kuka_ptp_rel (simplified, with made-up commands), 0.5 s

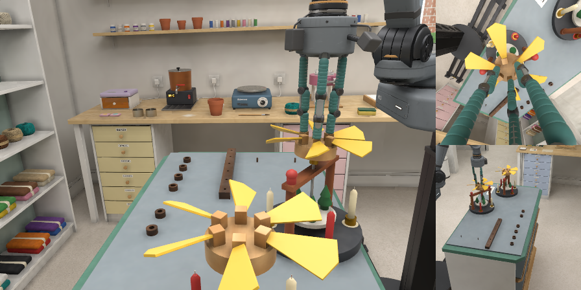R joints -43 -2 14 110 -18 64 38, 402 338 1073, 2 2 -100, 17 99 2, 41. Torso joints 822. Base. Camera 526 959 1256, 11 -94 -33, -99 -10 -4

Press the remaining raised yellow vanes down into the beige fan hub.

PTP_REL {A1 -0.46, A2 0.80, A3 0.16, A4 -0.47, A5 -0.11, A6 0.62, A7 3.33}
GRIP(39.8)
